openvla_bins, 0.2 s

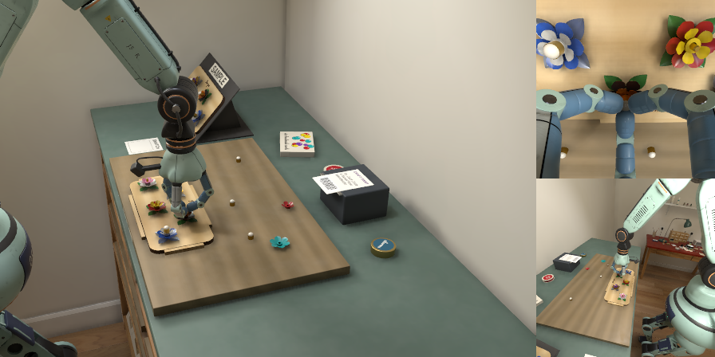R -173 69 1322, -1 87 49, 19 -48 85, 6, tips 0 -11 132, 10 6 132, -9 5 132. Base. Camera 761, 1 -87 -49

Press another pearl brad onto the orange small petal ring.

128 131 130 128 128 128 0 128 130 126 126 127 125 130 127 125 128 128 128
